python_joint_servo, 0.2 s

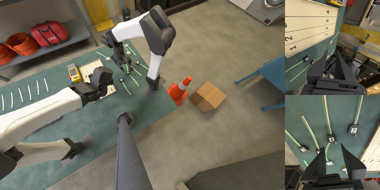R joints 17 -2 123 56 91 16, 275 -228 51, 8 0 -100, -1 100 0, 49. L joints 76 3 118 17 134 -51, 285 -26 149, 79 -31 -53, 51 -16 85, 27. Camera -118 -37 619, 27 -24 -93, -66 -75 0
right.servo_j([0.290, -0.043, 2.138, 0.972, 1.594, 0.277])
right.gripper.move(0.049)
left.servo_j([1.335, 0.048, 2.058, 0.295, 2.339, -0.885])
left.gripper.move(0.027)

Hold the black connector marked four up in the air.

right.servo_j([0.290, -0.042, 2.138, 0.971, 1.594, 0.277])
left.servo_j([1.329, -0.067, 2.270, 0.000, 2.243, -1.266])
